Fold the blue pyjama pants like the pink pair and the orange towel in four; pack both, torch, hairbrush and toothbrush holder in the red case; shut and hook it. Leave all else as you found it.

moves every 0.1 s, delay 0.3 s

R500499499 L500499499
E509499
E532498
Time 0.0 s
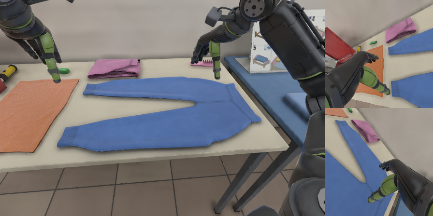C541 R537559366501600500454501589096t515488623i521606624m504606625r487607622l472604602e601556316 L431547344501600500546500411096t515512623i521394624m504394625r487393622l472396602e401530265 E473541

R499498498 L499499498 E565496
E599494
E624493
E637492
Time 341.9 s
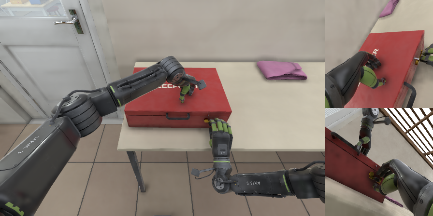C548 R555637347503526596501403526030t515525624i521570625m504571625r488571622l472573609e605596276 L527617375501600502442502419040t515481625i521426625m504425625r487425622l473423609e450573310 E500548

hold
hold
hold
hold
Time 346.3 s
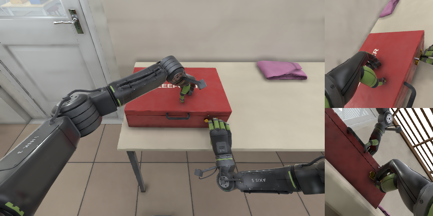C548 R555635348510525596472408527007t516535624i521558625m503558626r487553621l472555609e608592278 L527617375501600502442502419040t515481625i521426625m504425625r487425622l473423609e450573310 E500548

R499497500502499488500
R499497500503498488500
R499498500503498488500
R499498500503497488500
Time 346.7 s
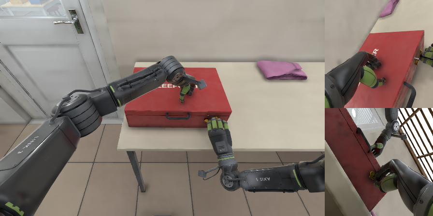C548 R555634348513522597457413525007t516536624i521558625m503557626r487553621l472555609e609589279 L527617375501600502442502419040t515481625i521426625m504425625r487425622l473423609e450573310 E500548

R499497500504497488500
R499497500504497488500t500522491m501492496 Lt503494499
R499497500503497488500
R499497500503496488500
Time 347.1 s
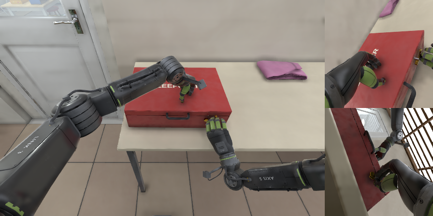C548 R555633348512514598439423518007t516536624i521558625m503557626r487553621l472555609e610587279 L527617375501600502442502419040t515481624i521426625m504425625r487425622l473423609e450573310 E500548

R499497500503496488500 Lt503493500
R499498500503496488500
R499498500502496489500e506495496
R499498500502496490500
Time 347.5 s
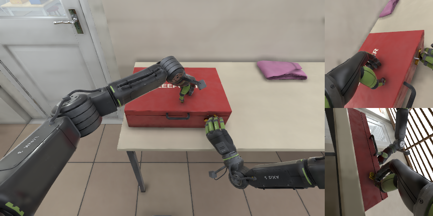C548 R555632348509506599425435511007t516536624i521558625m504558626r487553621l472555609e612584279 L527617374501600502442502419040t515481624i521426625m504425625r487425622l473423609e450573310 E500548

R498498500502497491500
R498498500501497493500
R498498500501498495500
R499499500501499497500 Lt504493500
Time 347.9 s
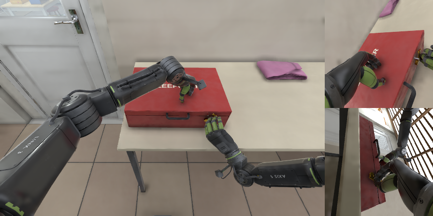C548 R554631348505502600416446505006t516537623i521558625m504558626r487553621l472555609e614582278 L527617375501600502442502419040t515481624i521426625m504425625r487425622l473423609e450573310 E500548

hold
hold
hold
hold
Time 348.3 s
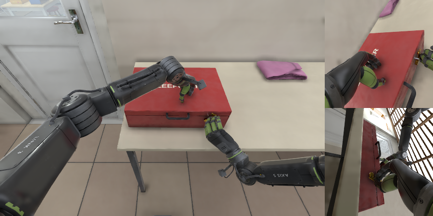C548 R554631348502500600412453502006t515537623i521559625m504558626r487553621l472555609e615580278 L527617375501600502442502419040t515481624i521426625m504425625r487425622l473423609e450573310 E500548

R499499500500499499500t501520492i499486495m501490495
R498498500500499497500 Lt503493500
R498498500500498495500
R498498500501497494500
R497498500501497492500e505497495 Lt504492500
R497498500501497491500
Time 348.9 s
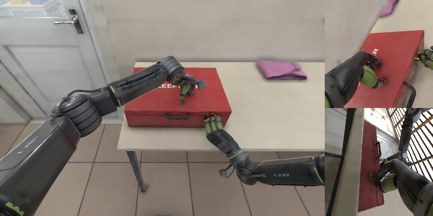C548 R554631348502500600411454501006t515537623i520558625m504558626r487553621l472555609e615579278 L527617375501600502442502419040t515481624i521426625m504425625r487425622l473423609e450573310 E500548

R498498500501497492500
R498498500501496492500
R498498500501496491500
R498498500501497491500
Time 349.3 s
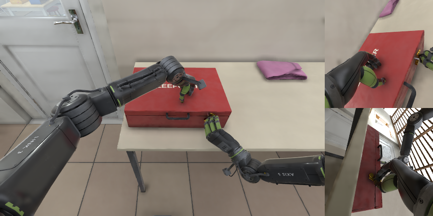C548 R553631348498499600407464498006t515537623i520558625m504558626r487553621l472555609e617578277 L527617375501600502442502419040t515481625i521426625m504425625r487425622l473423609e450573310 E500548

R497498500500497492500 Lt504492499
R497498500500498492500
R497498500500498491500
R497498500500499491500
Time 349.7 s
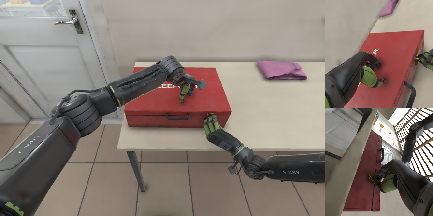C548 R553630348493498600403476493006t515537623i520558625m504558626r487553621l472555609e619574276 L527617375501600502442502419040t515481625i521426625m504425625r487425622l473423609e450573310 E500548

R497498500499500491500
R497498501499500491500
R497498501500499491500 Lt504493499
R497498500500499491500
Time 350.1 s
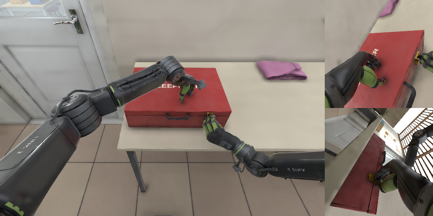C548 R552629348490499600401490490006t514537623i520558625m504559626r487553621l472555609e621571276 L527617375501600502442502419040t515481625i521426625m504425625r487425622l473423609e450573310 E500548

R496498500500500492500
R496498500500500493500
R496498500500499494500
R496498500499499496500
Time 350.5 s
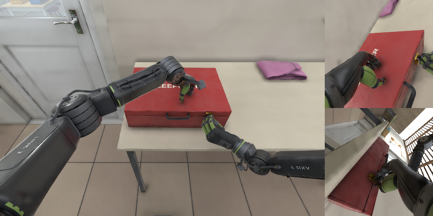C548 R552629348490501600401504490006t515537623i520558625m504558626r487553621l472555609e622569275 L527617375501600502442502419040t515481624i521426625m504425625r487425622l473423609e450573310 E500548

R495499500500500497500
R496499500500500499500
hold
hold
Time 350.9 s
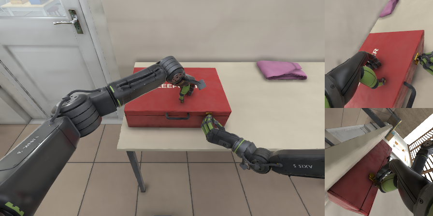C548 R551629348491502600401512490006t516536623i520558626m504557625r487553621l472555609e623567274 L526617375501600502442502419040t515481624i521426625m504425625r487425622l473423609e449573310 E500548

R496499501500499500500t500516495i500490496m500494497
Rt500505499i500496499m500498499
Rt500499500i500501500m500501500r500501500l500501500
Rt500498499i500504500m500504500r500504500l500504500 Lt504492500
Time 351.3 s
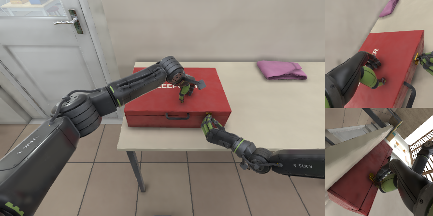C548 R551629348491502600401514491006t516536623i520558625m504556625r487553621l472555609e623567274 L526617375501600502442502419040t515481624i521426625m504425625r487425622l473423609e449573310 E500548

Rt500497499i500506500m500506500r500506500l500506500
Rt499491499i500511500m500512500r500513500l500512500
Rt498491500i501508500r500513500
Rr500510500l500509500
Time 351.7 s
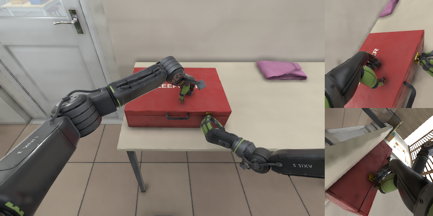C548 R551629348490502600401514490013t517531624i520560625m504558625r487555621l472557609e623567274 L527617375501600502442502419040t515480624i521426625m504425625r487425622l473423609e449573310 E500548

R500500500t499499501l500506500 Lt503493499
hold
hold
Rt500501500
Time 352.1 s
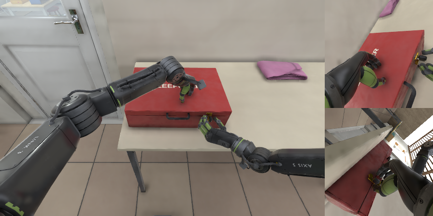C548 R551629348490502599401514490032t515522624i521569625m504569625r487569621l472569609e623567274 L527617375501600502442502419039t516480625i521426625m504425625r487425622l473423609e450573310 E500548

Lt502493500
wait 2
R500499499
R501499498
hold
R500500500
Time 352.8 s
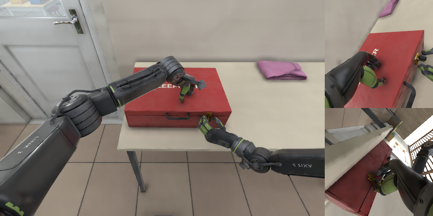C548 R551629348490502600401514490030t515524624i521569625m504569625r487569621l473572609e623567274 L527617375501600502442502419040t515481624i521426625m504425625r487425622l473423609e450573310 E500548

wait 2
R500500495t500494500i500507500m500506500r500507500l500506500
R501500489t500490500i500510500m500510500r500510500l500510500e505503490
R503499484500501501500e507504485 Lt503493499
R503498482500502504500t500495500e507504485
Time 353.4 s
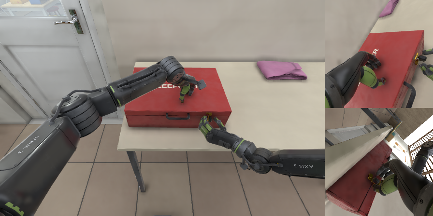C548 R551629348490502600401514490030t515524624i521569625m504569625r487570621l473572609e623567274 L527617375501600502442502419040t515481624i521426625m504425625r487425622l473423609e450573310 E500548

R503499483500503508500
R501500485500505512500 L499511499
R501499487500506514500
R501498488500507515500
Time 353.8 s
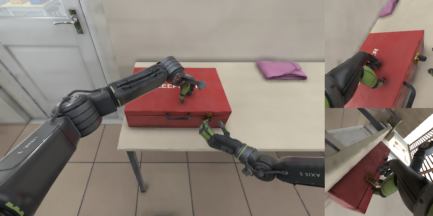C548 R552629342491502600401512491048t515515624i521578625m504579625r487579621l473581610e626569268 L527617375501600502442502418040t515481624i521426625m504425625r487425622l473423609e450573310 E500548

R501498489500507515500
R500498491500506515500
R500498494500506513500 Lt504494500
R500498497500505511500
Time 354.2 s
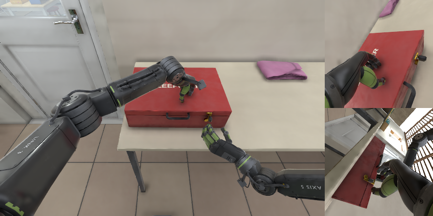C548 R553628335500501600400491500050t515514624i521579625m504579625r487579621l473582610e626572266 L527617375501600502442502419039t515480624i521426625m504425625r487425622l473423609e450573310 E500548

R500498499500504509500
R500499500500503506500
hold
R499499500
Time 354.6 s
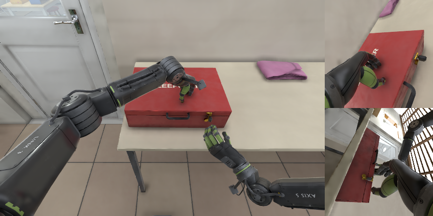C548 R554627332508503600405471509050t515514624i521579625m504579625r487579621l473582610e624577266 L527617375501600502442502419039t515480624i521426625m504425625r487425622l473423609e450573310 E500548

hold
Lt504494501
hold
hold
